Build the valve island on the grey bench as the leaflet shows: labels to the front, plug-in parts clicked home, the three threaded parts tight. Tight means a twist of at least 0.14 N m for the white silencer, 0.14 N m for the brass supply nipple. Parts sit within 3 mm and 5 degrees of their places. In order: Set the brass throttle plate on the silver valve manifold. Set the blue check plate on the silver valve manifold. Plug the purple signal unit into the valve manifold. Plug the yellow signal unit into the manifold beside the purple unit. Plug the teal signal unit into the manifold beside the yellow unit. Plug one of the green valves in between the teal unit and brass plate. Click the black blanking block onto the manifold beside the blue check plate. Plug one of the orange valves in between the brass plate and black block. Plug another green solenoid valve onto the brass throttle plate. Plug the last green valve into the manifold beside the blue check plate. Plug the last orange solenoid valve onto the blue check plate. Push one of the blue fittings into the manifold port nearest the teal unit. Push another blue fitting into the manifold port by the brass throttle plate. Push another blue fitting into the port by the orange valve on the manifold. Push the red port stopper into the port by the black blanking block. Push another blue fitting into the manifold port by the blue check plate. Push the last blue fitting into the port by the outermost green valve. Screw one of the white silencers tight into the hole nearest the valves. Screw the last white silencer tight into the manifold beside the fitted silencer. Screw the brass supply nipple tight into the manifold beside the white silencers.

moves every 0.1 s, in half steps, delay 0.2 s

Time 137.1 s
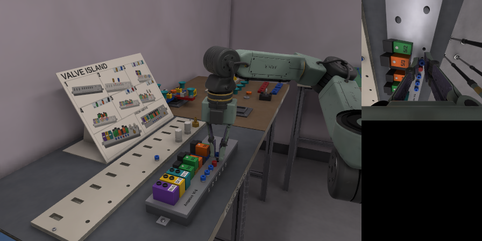C523 R523592411500600500596500471012e607549439

R501510502
R500512500
R500516500
R500514500
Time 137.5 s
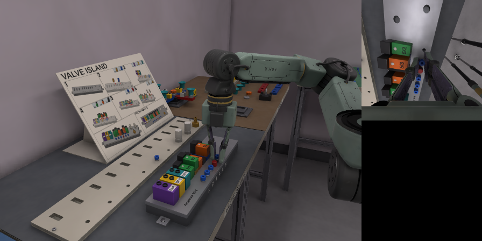C523 R523594411500600500596500471012e608549439

R500518500
R500520500
hold
R500508500e497512504
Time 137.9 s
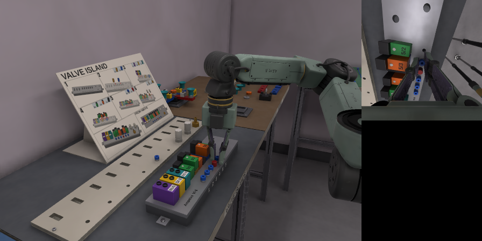C523 R523595411499600500596501471012e608550440

R500498500e496506502
R500496500e500498500
hold
hold
